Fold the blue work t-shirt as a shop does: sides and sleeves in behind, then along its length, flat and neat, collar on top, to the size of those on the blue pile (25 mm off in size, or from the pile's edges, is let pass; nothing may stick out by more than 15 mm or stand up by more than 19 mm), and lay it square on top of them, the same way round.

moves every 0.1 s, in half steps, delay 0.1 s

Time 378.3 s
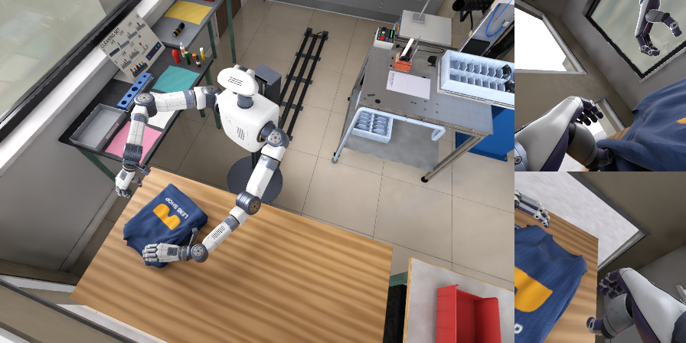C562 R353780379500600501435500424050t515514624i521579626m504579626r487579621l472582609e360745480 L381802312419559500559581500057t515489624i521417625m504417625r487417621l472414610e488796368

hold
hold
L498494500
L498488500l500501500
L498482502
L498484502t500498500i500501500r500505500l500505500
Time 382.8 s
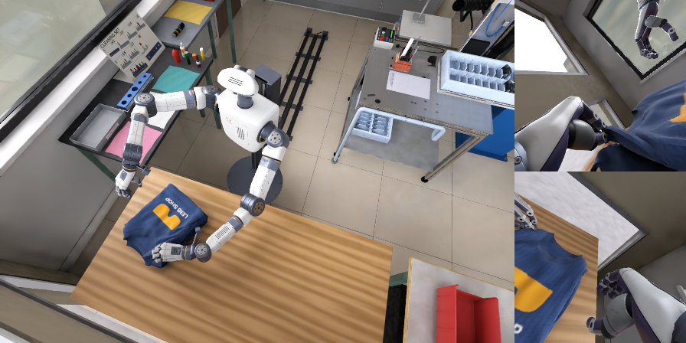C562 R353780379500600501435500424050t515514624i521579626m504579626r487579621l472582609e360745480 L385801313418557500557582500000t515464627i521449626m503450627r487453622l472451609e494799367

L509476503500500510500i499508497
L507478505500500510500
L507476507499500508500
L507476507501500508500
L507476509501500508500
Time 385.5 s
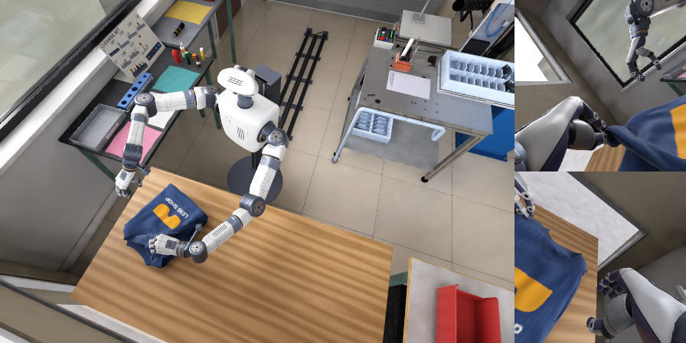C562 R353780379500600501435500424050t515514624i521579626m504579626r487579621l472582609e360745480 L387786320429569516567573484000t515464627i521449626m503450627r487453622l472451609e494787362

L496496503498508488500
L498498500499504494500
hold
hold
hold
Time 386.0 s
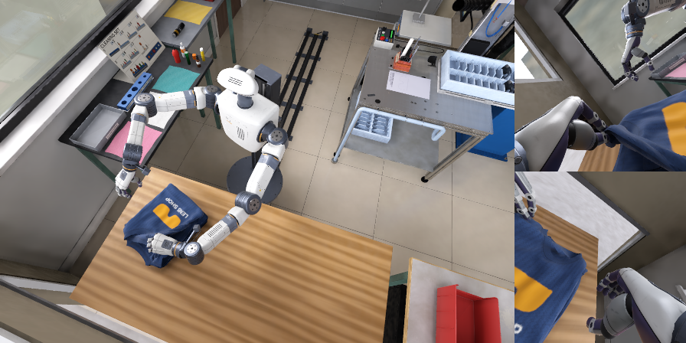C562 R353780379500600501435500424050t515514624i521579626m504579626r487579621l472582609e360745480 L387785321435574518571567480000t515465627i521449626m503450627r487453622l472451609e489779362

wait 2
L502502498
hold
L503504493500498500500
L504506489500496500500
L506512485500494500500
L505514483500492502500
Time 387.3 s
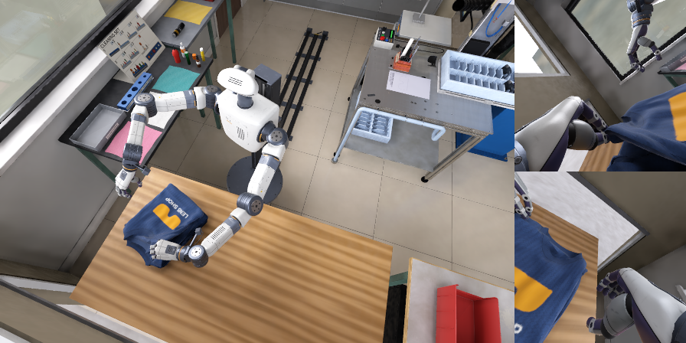C562 R353780379500600501435500424050t515514624i521579626m504579626r487579621l472582609e360745480 L389791314432572513571569487000t515465627i521449626m503450627r487453622l472451609e491783361

L499528484501484504500e520526499
L496530488500486502500e514524502
L495530493500488502500
L488530498498490502500
L482532501498490502500
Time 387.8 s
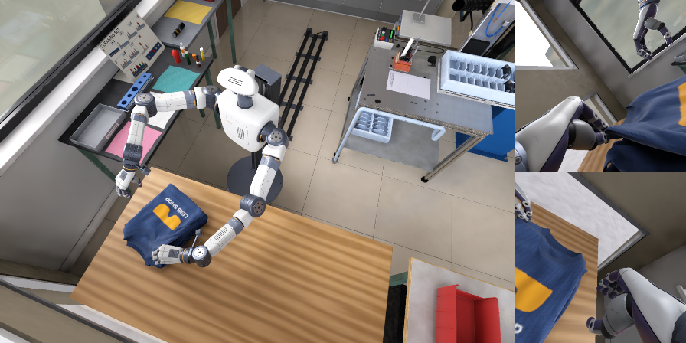C562 R353780379500600501435500424050t515514624i521579626m504579626r487579621l472582609e360745480 L389797310429571505570571496000t515464627i521449626m503450627r487453622l472451609e494789362

L480530503500492502500
L485526504500494502500
L490526504
L492524503
L494522503
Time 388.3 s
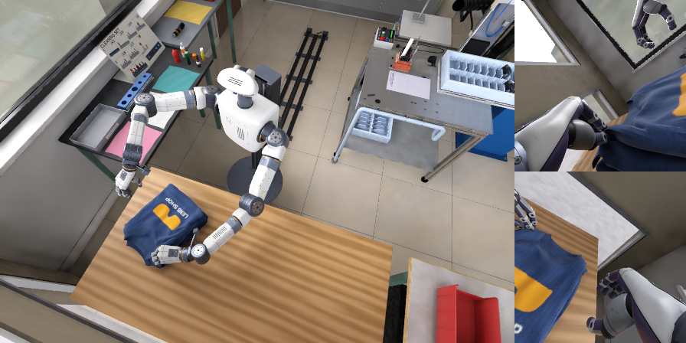C562 R353780379500600501435500424050t515514624i521579626m504579626r487579621l472582609e360745480 L385805310428569500569572500000t515464627i521449626m503450627r487453622l472451609e492793365

L494518503
L495512505
L491506507
L487502510
L482502513
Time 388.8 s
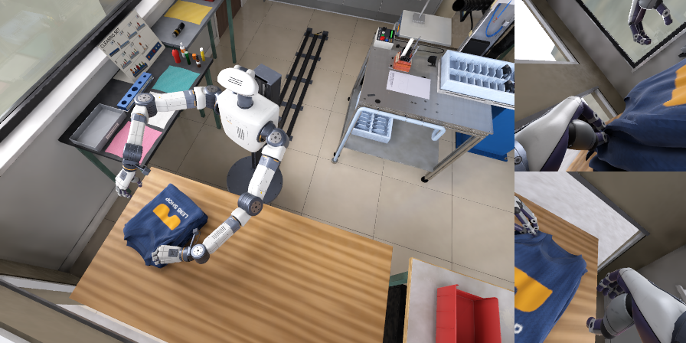C562 R353780379500600501435500424050t515514624i521579626m504579626r487579621l472582609e360745480 L383808311428569500569572500000t515464627i521449626m503450627r487453622l472451609e491794366

L480502515
L478502516
L478500516
L477500518
L480500517
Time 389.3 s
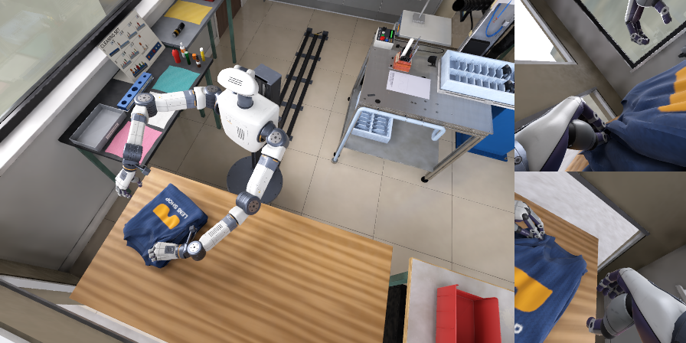C562 R353780379500600501435500424050t515514624i521579626m504579626r487579621l472582609e360745480 L378808315428569500569572500000t515464627i521449626m503450627r487453622l472451609e488794368

L484502515
L489500510
L493498509
L499492506
L503486504
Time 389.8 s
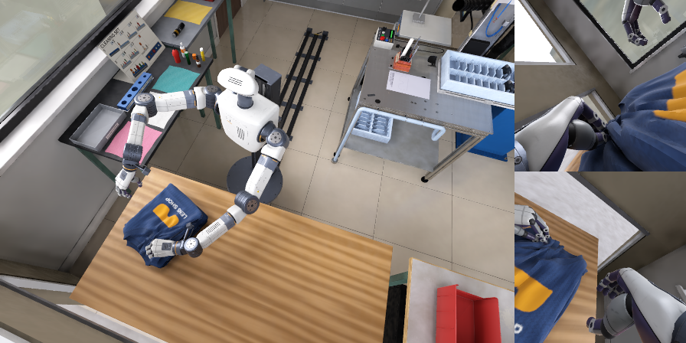C562 R353780379500600501435500424050t515514624i521579626m504579626r487579621l472582609e360745480 L375808318428569500569572500000t515464627i521449626m503450627r487453622l472451609e487795369

L506476501
L508470501e516492485
L508468499500504498500e514480484
L510468500499508494500e506474485
L512470500501512492500e500468488
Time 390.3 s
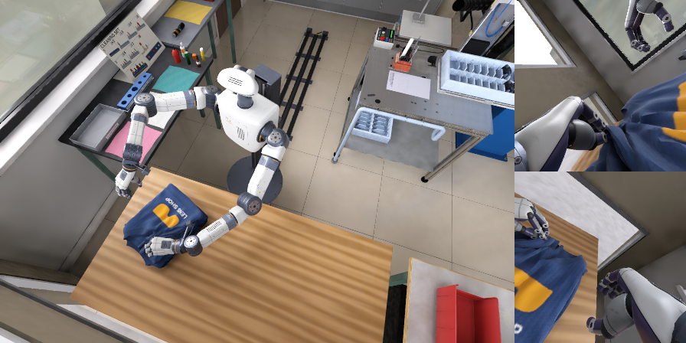C562 R353780379500600501435500424050t515514624i521579626m504579626r487579621l472582609e360745480 L376802319428570500570572499000t515464627i521449626m503450627r487453622l472451609e490794366

L514466502501514492500
L518468499499514492500
L520468499499512492500
L520470499499512492500
L520474499501510492500
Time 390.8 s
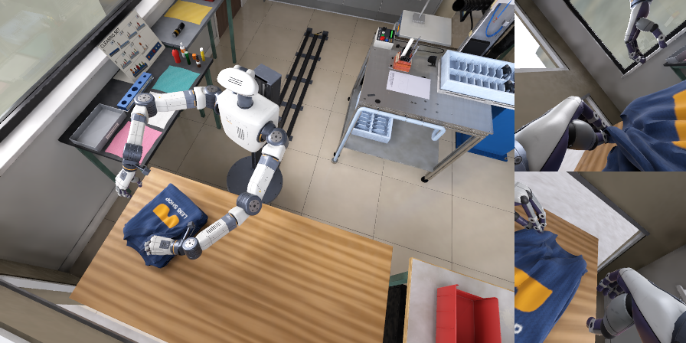C562 R353780379500600501435500424050t515514624i521579626m504579626r487579621l472582609e360745480 L380795319434575507574567491000t515464627i521449626m503450627r487453622l472451609e490786363

L518478499499508494500
L516480499499508494500
L512482500499506496500
L508486501502504498500
L506492501500504498500
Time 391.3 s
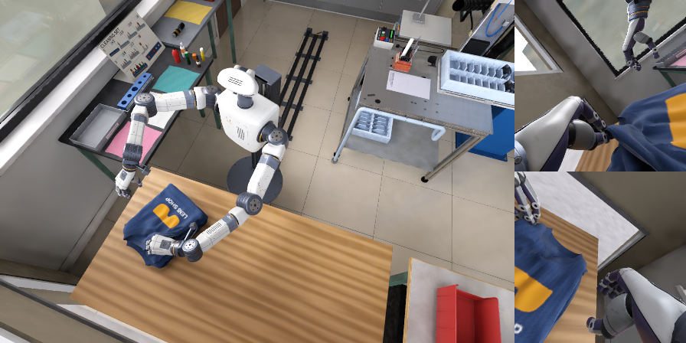C562 R353780379500600501435500424050t515514624i521579626m504579626r487579621l472582609e360745480 L385789319439578512577562485000t515464627i521449626m503450627r487453622l472451609e490780361

L504494499
hold
hold
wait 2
L502502500
L503504495500498502500
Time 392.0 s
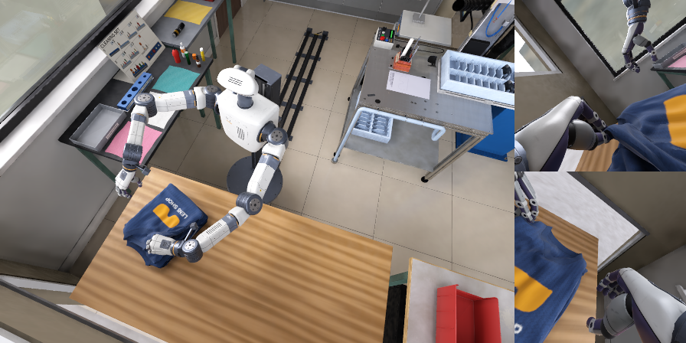C562 R353780379500600501435500424050t515514624i521579626m504579626r487579621l472582609e360745480 L386788319440579513577562483000t515464627i521449626m503450627r487453622l472451609e490779361

L505510491501496504500
L506514487501494504500
L507516483501492506500
L509518480501492508500
L507522481501492508500
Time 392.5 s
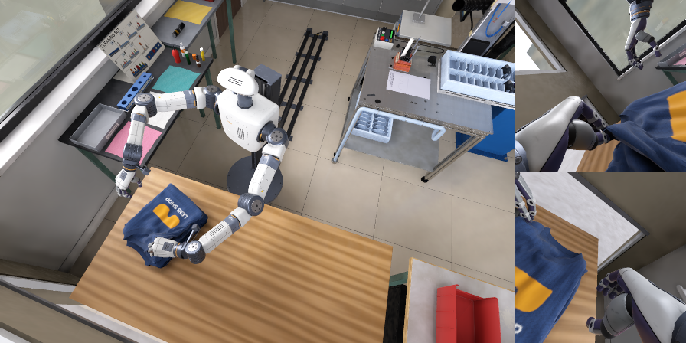C562 R353780379500600501435500424050t515514624i521579626m504579626r487579621l472582609e360745480 L387791316436576510575565487000t515464627i521449626m503450627r487453622l472451609e492782361

L507520481501490508500
L506522485501490506500
L506522485501492508500
L504522485501492508500
L504522485501492508500
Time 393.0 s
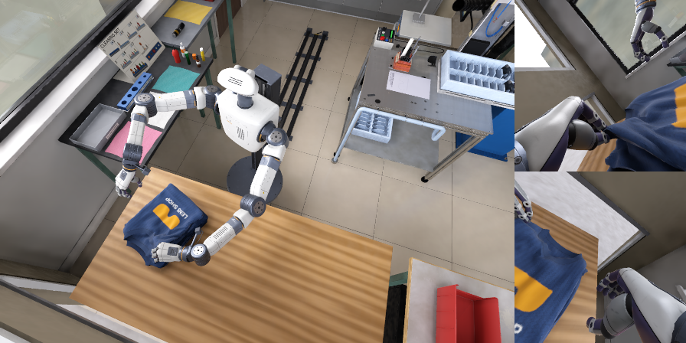C562 R353780379500600501435500424050t515514624i521579626m504579626r487579621l472582609e360745480 L389796311431572506571570494000t515464627i521449626m503450627r487453622l472451609e494787362

L502520488500492510500
L502520488500492510500
L502522488499492508500
L502524489501494508500i499508497
L503526491501496506500
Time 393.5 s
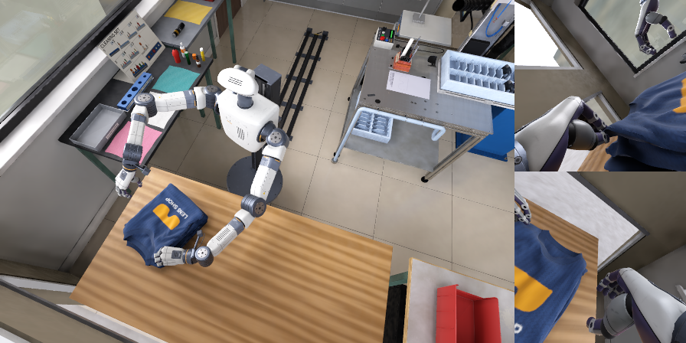C562 R353780379500600501435500424050t515514624i521579626m504579626r487579621l472582609e360745480 L389802308424566501566576499000t515464626i521449626m503450627r487453622l472451609e495794364

L501524496501496504500
L501516496
L500510498
L500506500
hold
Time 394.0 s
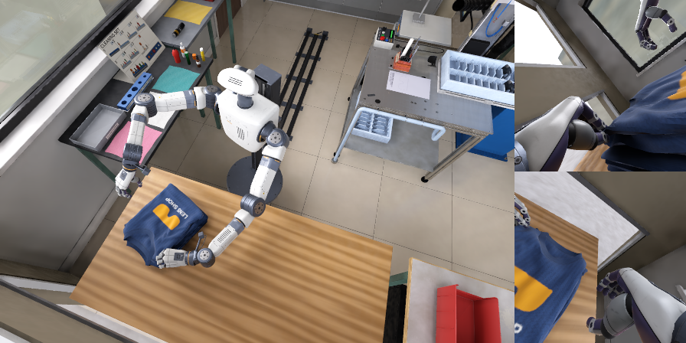C562 R353780379500600501435500424050t515514624i521579626m504579626r487579621l472582609e360745480 L389806307423564500564577500000t515464626i521449626m503450627r487453622l472451609e494795365

hold
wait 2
L499500496
L497500494
L495500493
L495500493
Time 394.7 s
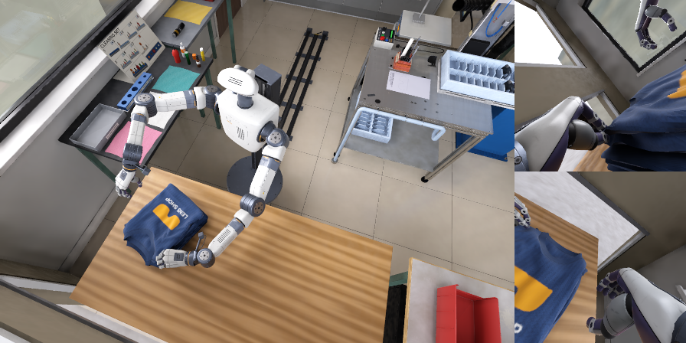C562 R353780379500600501435500424050t515514624i521579626m504579626r487579621l472582609e360745480 L389806306423564500564577500000t515464626i521449626m503450627r487453622l472451609e493795365

L494500491
L494502491
L494500491
hold
L497500496
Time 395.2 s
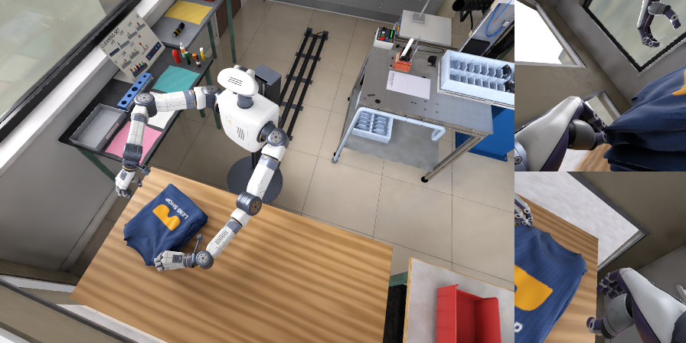C562 R353780379500600501435500424050t515514624i521579626m504579626r487579621l472582609e360745480 L388806304423564500564577500000t515464626i521449626m503450627r487453622l472451609e489790365

hold
hold
hold
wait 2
L500498500t502481494i499507497m502506497l500499500
L498496498t501487496i500503499m501502498r500497500l500497500
